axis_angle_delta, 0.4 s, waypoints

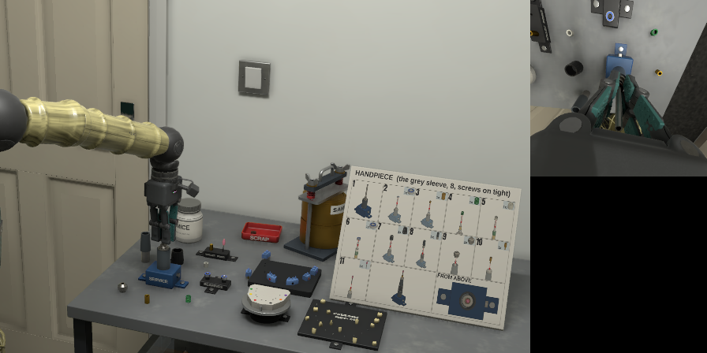R 625 -216 133, -1 0 -100, -57 -82 1, 10. Base. Camera 561 -1902 896, 17 93 -34, 99 -16 5

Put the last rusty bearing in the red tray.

position: -0.1 0.0 1.4; rotation: -0.62 -0.75 0.24 0.7; gripper: 0.0
base: 0.0 0.0 0.0
